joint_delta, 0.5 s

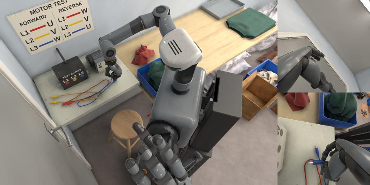R joints 68 81 -75 111 -81 78 26, 466 -201 68, 50 24 -83, -82 -19 -54, 0, tips 15 38 107, 24 51 109, 6 45 63, -14 43 57. L joints -31 39 117 140 -83 9 -117, 92 334 683, 72 -38 58, 36 -52 -78, 96, tips 17 13 122, 29 -106 123, 6 -107 125, -18 -107 121. Torso joints 657. Base. Camera 61 448 986, 18 -53 -83, -95 -31 -1

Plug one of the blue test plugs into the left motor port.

R457547519529527432344500t503504498i500496498m500500500r500500500 L505503498499504505492500t500500500i500500500m500500500
